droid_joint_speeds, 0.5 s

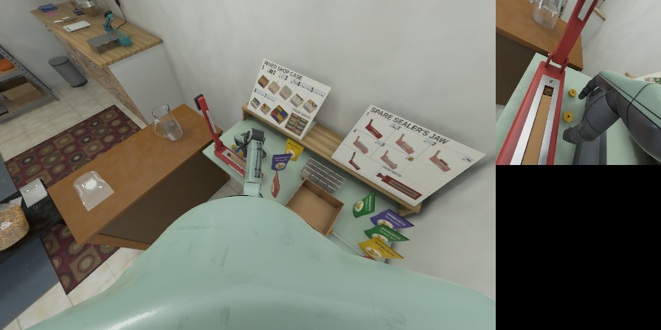R joints 11 22 78 21 -69 -35, 704 -37 822, 0 0 -100, 93 38 0, 54, tips 20 6 149, 20 106 150, 8 52 90, -13 48 80. Torso joints 680. Camera 97 -8 1644, 51 -6 -86, -12 -99 0

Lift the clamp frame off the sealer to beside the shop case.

[-0.15, -0.19, 0.40, -0.53, -0.02, 0.91, 0.72, 0.002, 0.022, -0.032, 0.002, -0.022, -0.032, 0.000, 0.000, 0.000, 0.000, 0.000, 0.000, 0.000]
